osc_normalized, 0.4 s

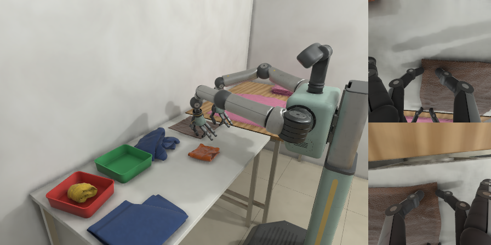R 655 -250 20, -2 0 -100, -100 3 2, 23, tips 0 -21 145, 23 101 131, 0 19 147, -23 101 131. L 661 -24 21, -4 -18 -98, 100 -4 -3, 22, tips 0 21 145, 23 -102 129, 0 -19 146, -23 -103 129. Base. Camera -90 1233 764, 52 -75 -41, -82 -57 0

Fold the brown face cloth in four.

[0.000, 0.000, 0.000, 0.000, 0.000, 0.000, 0.80, 0.000, 0.033, -0.001, 0.000, 0.000, 0.000, 0.000, -0.037, -0.001, 0.000, -0.006, 0.006, 0.000, 0.000, 0.000, 0.000, 0.000, 0.000, 0.82, 0.000, -0.032, -0.004, 0.000, 0.000, 0.000, 0.000, 0.040, -0.003, 0.000, 0.000, 0.000, 0.000, 0.000, 0.000]
